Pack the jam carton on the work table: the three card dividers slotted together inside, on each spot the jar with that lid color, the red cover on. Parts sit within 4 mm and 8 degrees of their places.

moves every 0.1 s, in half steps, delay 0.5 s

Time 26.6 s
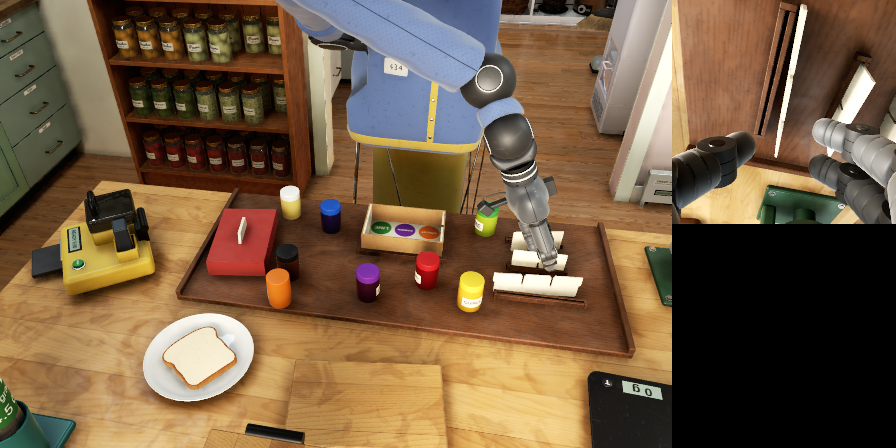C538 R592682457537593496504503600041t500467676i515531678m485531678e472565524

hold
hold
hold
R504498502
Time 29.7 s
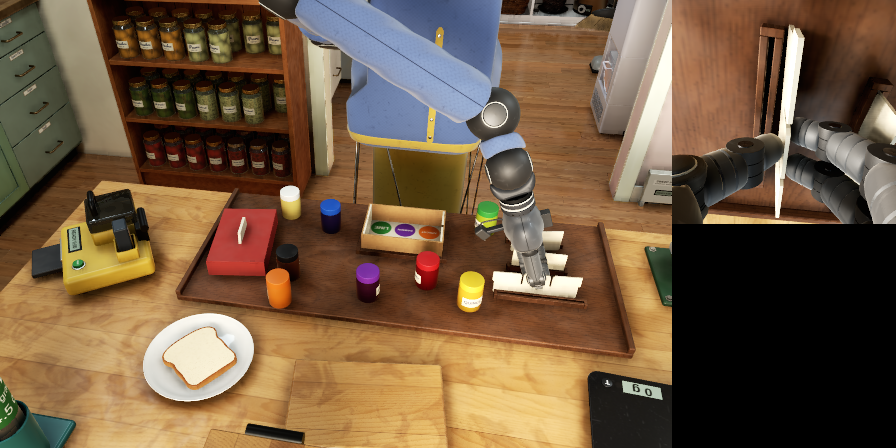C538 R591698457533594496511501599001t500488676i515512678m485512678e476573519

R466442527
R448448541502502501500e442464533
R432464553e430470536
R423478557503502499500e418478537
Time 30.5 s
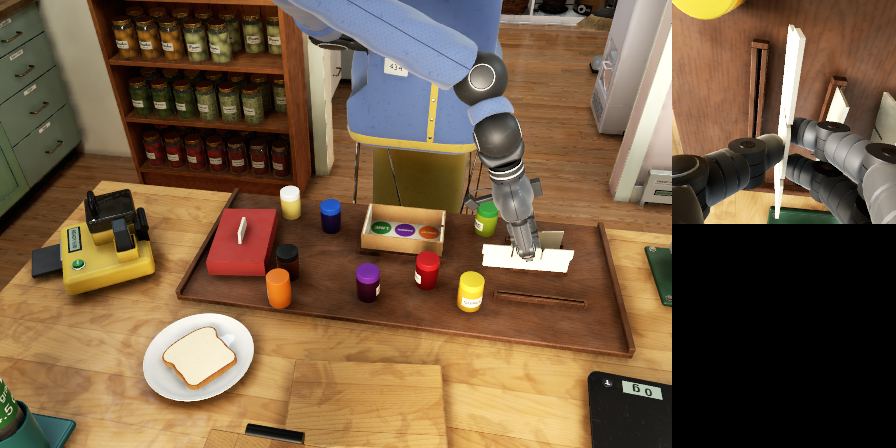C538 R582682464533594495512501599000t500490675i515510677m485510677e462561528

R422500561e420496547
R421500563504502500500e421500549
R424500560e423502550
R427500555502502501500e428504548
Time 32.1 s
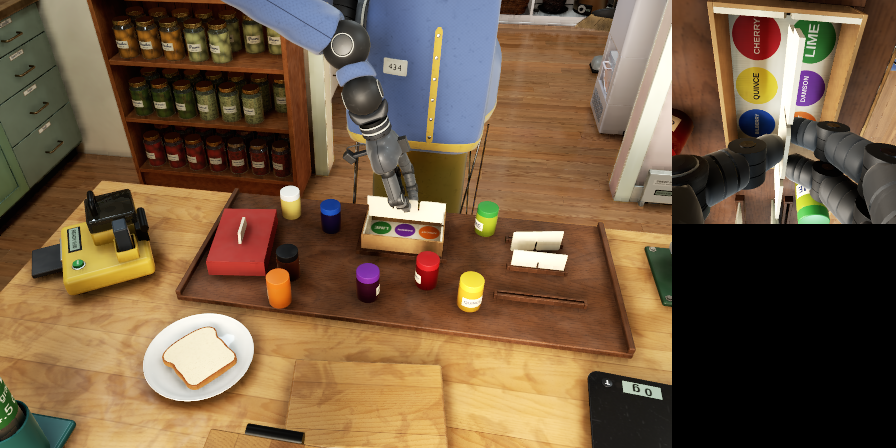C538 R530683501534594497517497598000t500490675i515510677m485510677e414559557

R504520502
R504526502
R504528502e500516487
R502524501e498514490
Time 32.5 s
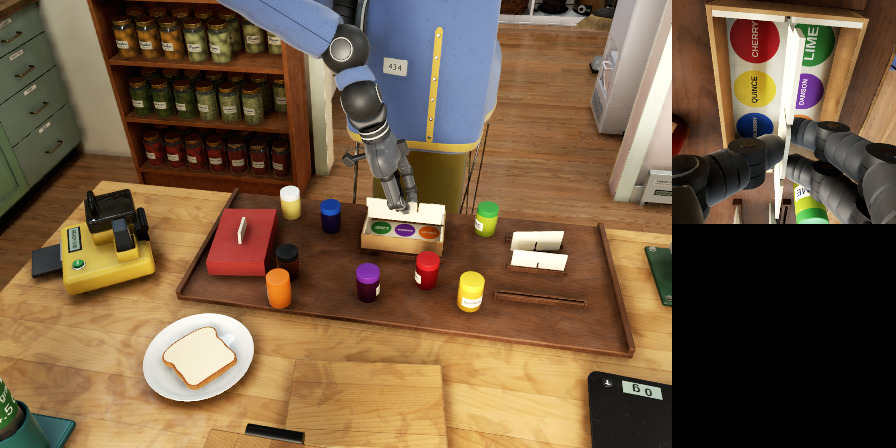C538 R530686501534594502516492598000t500490675i515510677m485510677e414561555

R502520501e497514492
R501518503e497514492
R501516503e497514492
R502514501e496512494
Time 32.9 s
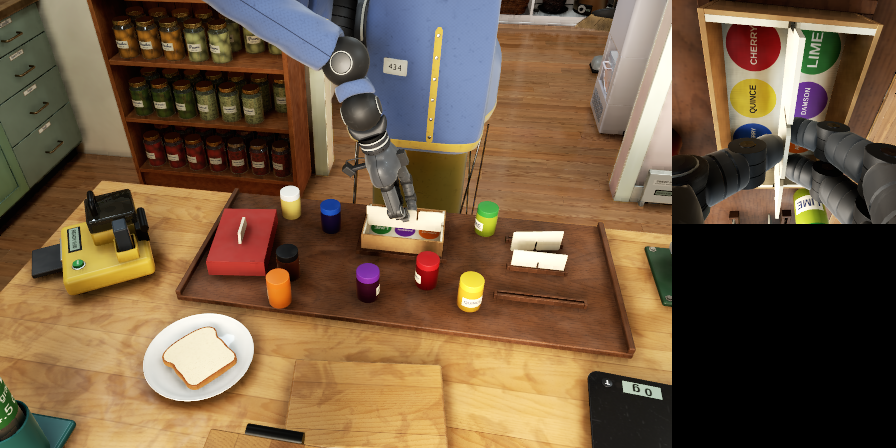C538 R530691501534594503515492598000t500490675i515510677m485510677e414564553

R504508502
hold
hold
hold
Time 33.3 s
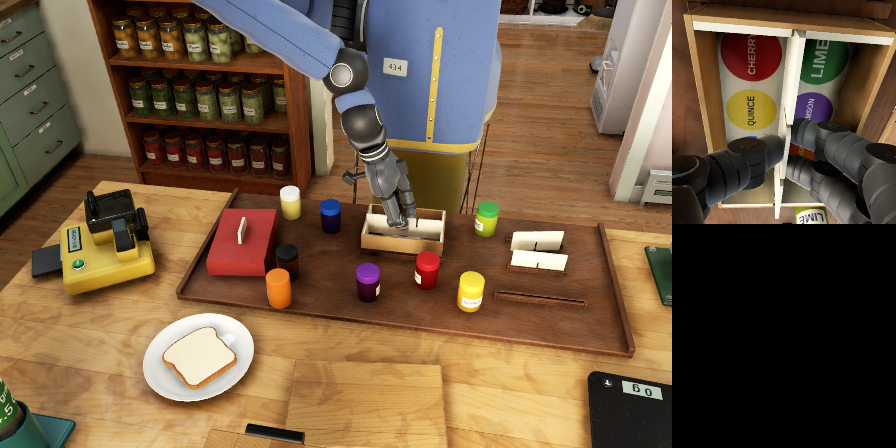C538 R530695501534594502515492598000t500490675i515510677m485510677e414566550

Rt500505498i500495498m500495498
Rt500499500i500499500m500499500
Rt500498500i500502500m500501500
Rt500497500i500503500m500503500
Rt500497500i500504500m500504500
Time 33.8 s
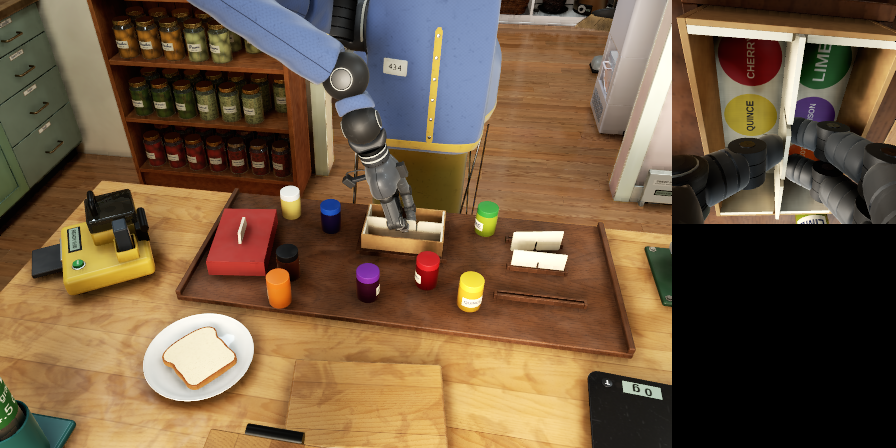C538 R530697501534594502516492598000t500490675i515510677m485510677e415567550

Rt500495500i500505500m500506500
Rt500495501i500505501m500505501
Rt500496501m500504501
R502488501t500497501i500503501
R502474501
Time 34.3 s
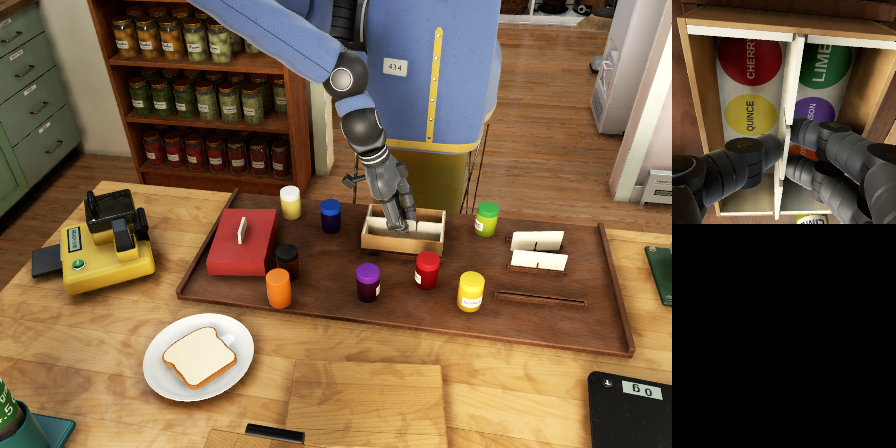C538 R530697501534594502516492598002t500487675i515512677m485512677e415567549

R513460500m500501500
R533452497499498502500
R558454492497496501500e543470486
R582464488497494501500e565474470
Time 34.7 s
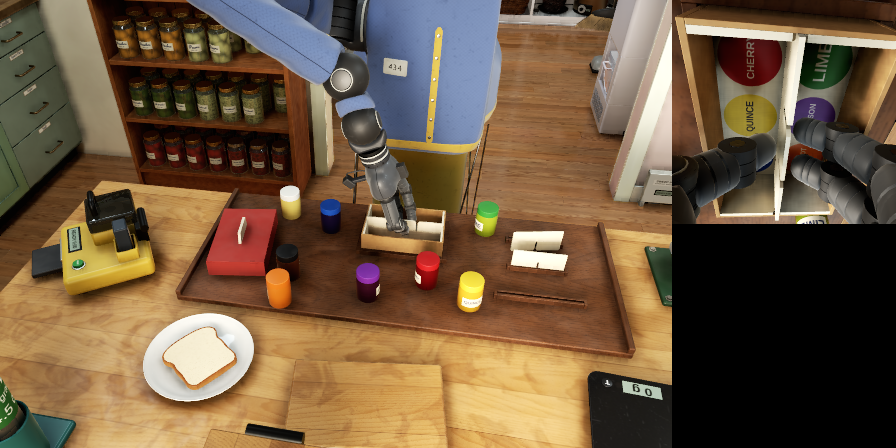C538 R530697501534594502516492598012t500482676i515517678m485517678e415567549

R599476486496494503500e578484457
R607486485496494503500e585492452
R604492486496494503500e586494454
R603496488495494502500e588498455
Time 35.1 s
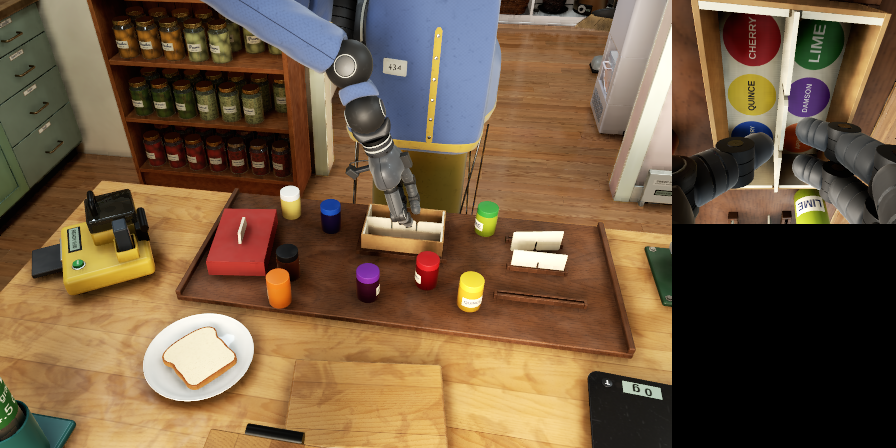C538 R535688500534594502515493599015t500481676i515518678m485518678e420561550

R606498487495494502500e592500457
R607498485496494500500e594502461
R605500484496494500500
R599500486495494502500
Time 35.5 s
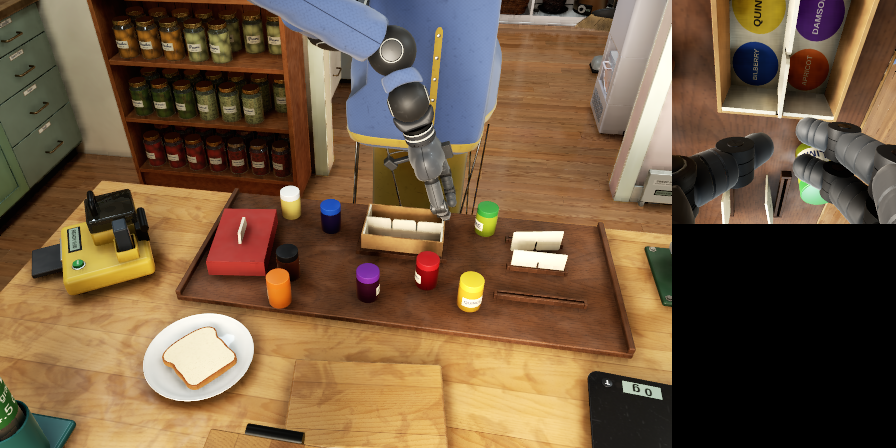C538 R556684497532595502510495599015t500481676i515518678m485518678e440557540

R591504488496494503500
R577512490497496501500e574512478
R557518493496496500500
R530522498
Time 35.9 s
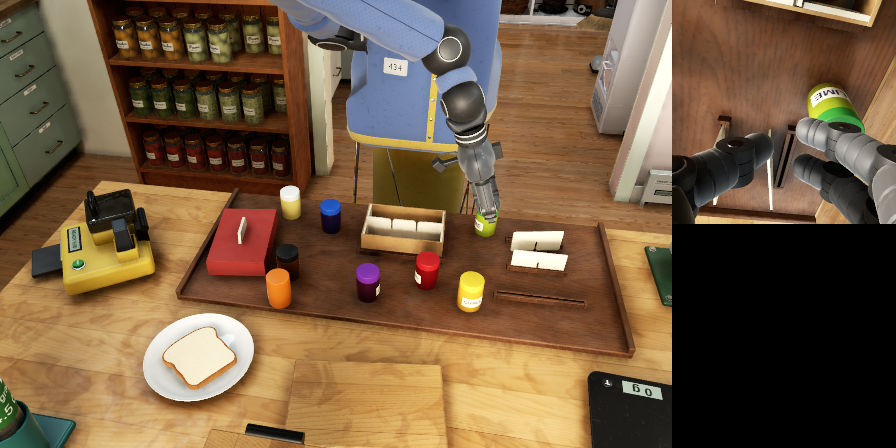C538 R577684494530595501506498600015t500480676i515518678m485518678e456557533

R511516501
R502506501
hold
hold
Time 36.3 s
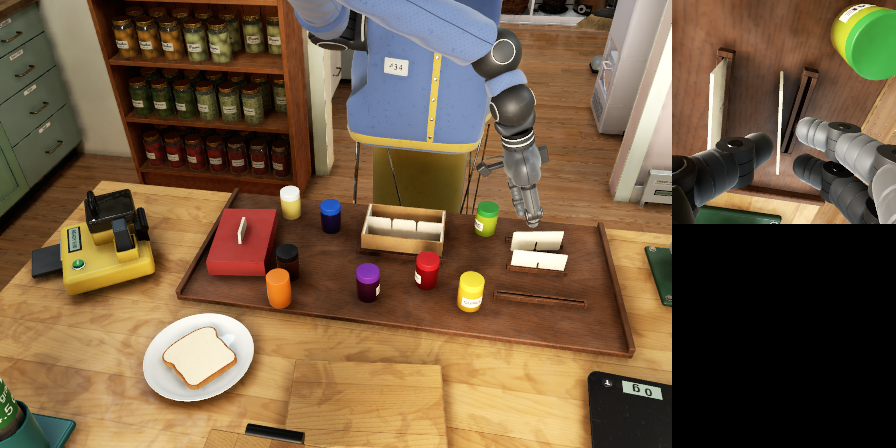C538 R596686491529596500501500600015t500480676i515518678m485518678e476558527

hold
R502508501
R502516501
R502520501
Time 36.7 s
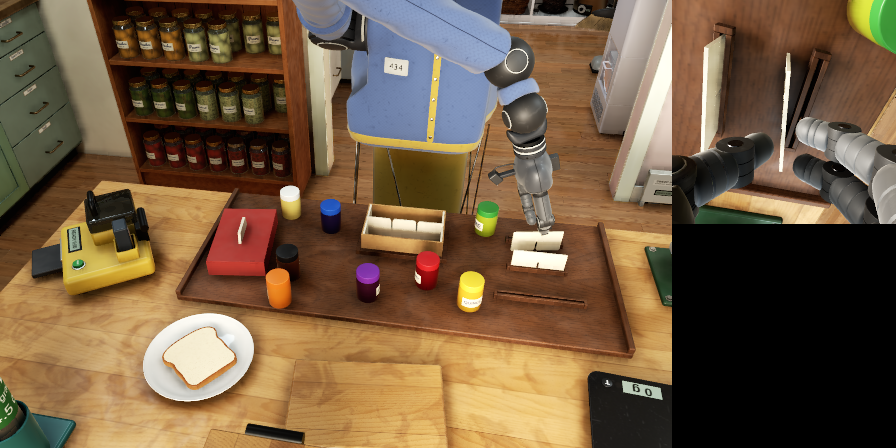C538 R600689490529596499500501600015t500480676i515518678m485518678e480560525

R502522501
R502520501
R504514502
hold
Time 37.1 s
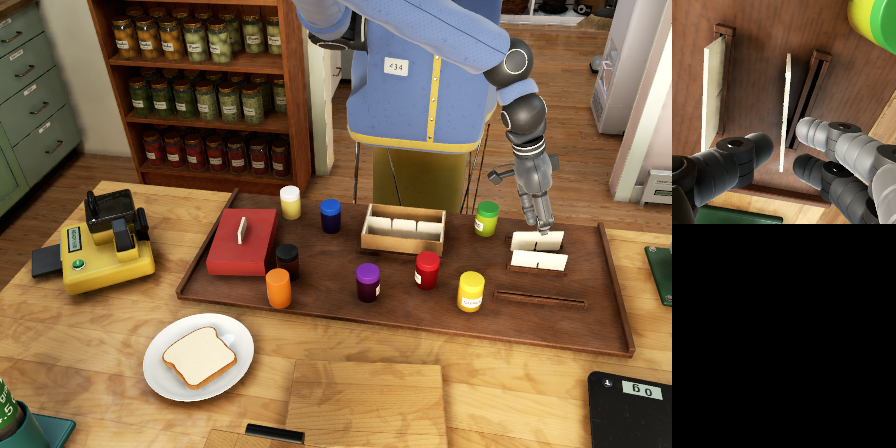C538 R600690490529596499500501600015t500480676i515518678m485518678e480561525

R501500503
hold
hold
Rt500503500i500496500m500496500
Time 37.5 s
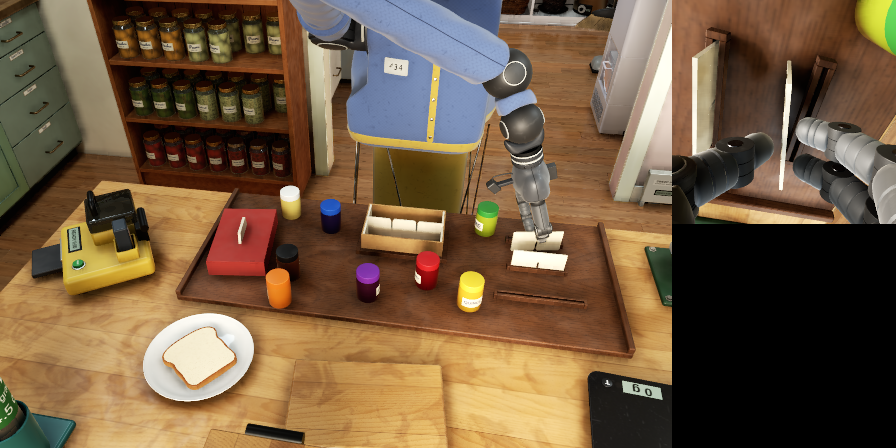C538 R600695490529596499500501600015t500480676i515518678m485518678e480564523

Rt500504500i500495500m500495500
Ri500495500
Rt500504500i500495500m500495500
Rt500504500i500495500m500495500
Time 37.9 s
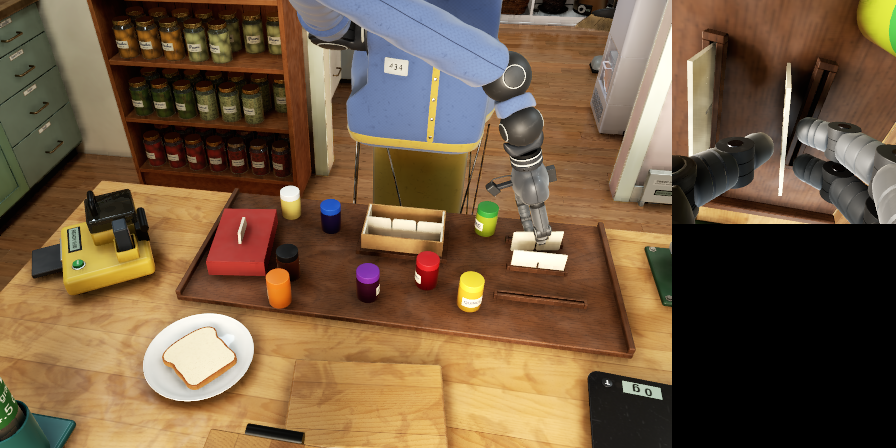C538 R600696490529596499500501600015t500480676i515518678m485518678e480564523

Rt500504500i500495500m500495500
Rt500504500i500495500m500495500
Rt500502499i500497499m500498499
Rt500509495i500493496m500493496
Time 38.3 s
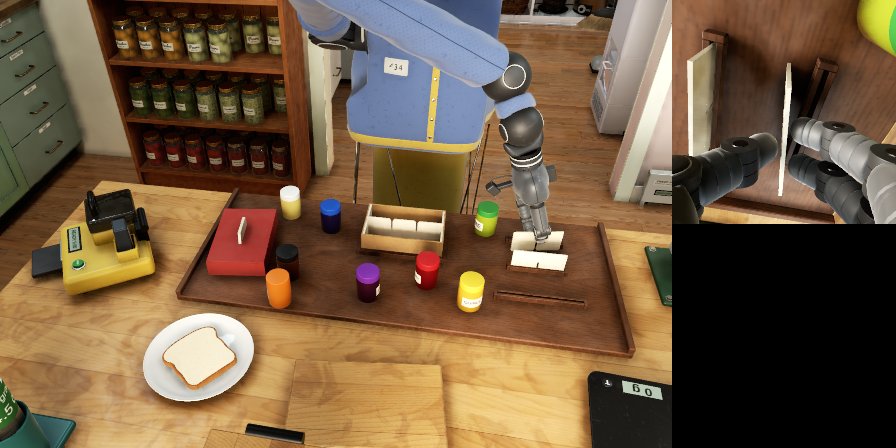C538 R600696490529596499500501600006t500485676i515513678m485513678e480564523

Rt500516492i500488494m500488494
R502496501t500518491i500487493m500487493
R502482501i500487494m500487494
R501466503
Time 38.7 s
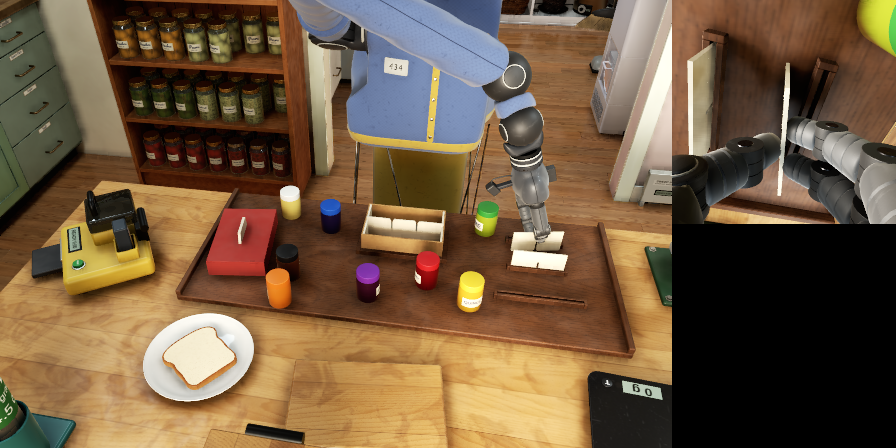C538 R600696490529596499500501600000t500487677i515510679m485510679e480564523

R494450504502506501500e490472520
R482440504504512502500
R469442509503522504500
R456452511504530506500
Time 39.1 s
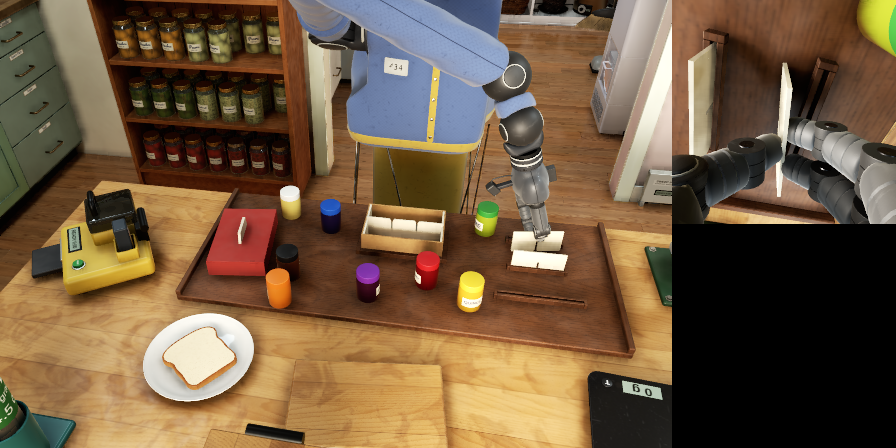C538 R600696490529596499500501600000t500489675i515509677m485509677e480564523

R449468512504534506500
R449478512504536506500e466484518
R451486513504536506500e469484518
R451488513502534505500e469488516
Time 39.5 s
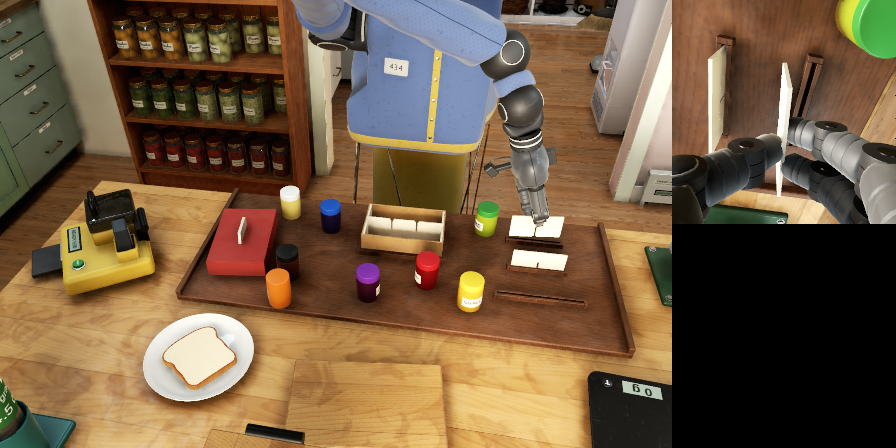C538 R597684490528596498507500600000t500489675i515509677m485509677e477558527

R452492511502534505500e469494513
R450496510503536504500e469496513
R449498512503536504500
R449500512500536504500
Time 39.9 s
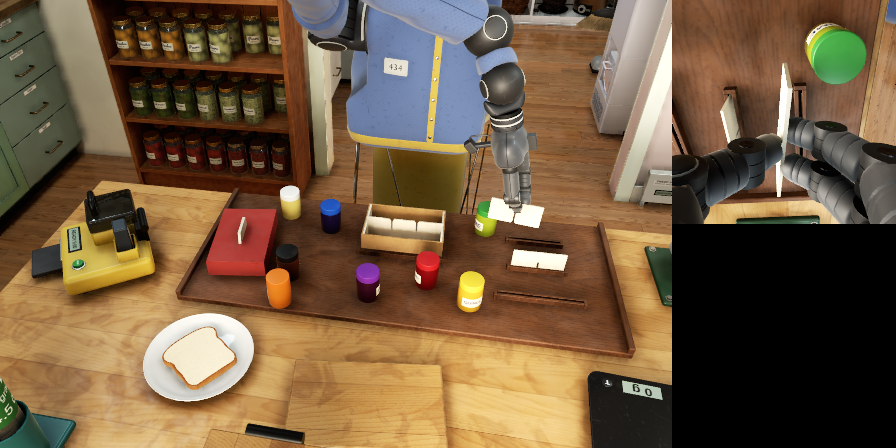C538 R585678493523597493533499594000t500489675i515509677m485509677e469553532

R450500510500536504500
R450498510501536503500
R451498513499534502500e469494518
R449498512498536504500e472490519
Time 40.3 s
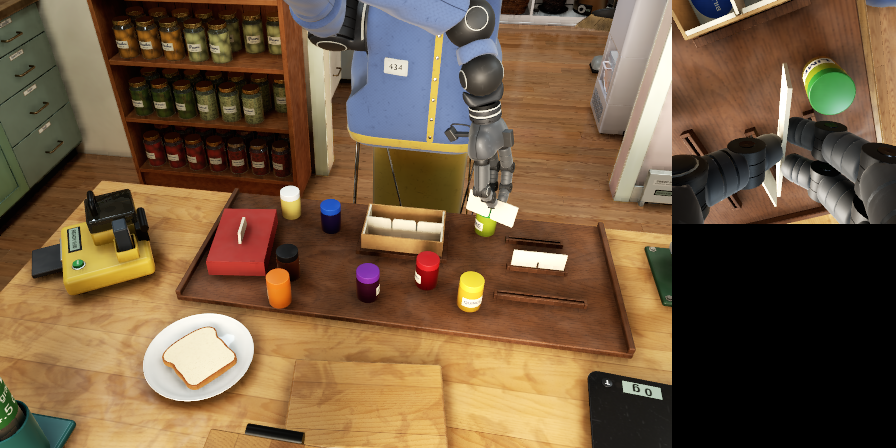C538 R572677495518598488561499579000t500489675i515509677m485509677e459550537

R449498512499536502500e471494517
R452500511497536501500
R450500510497536501500
R451500513497534501500
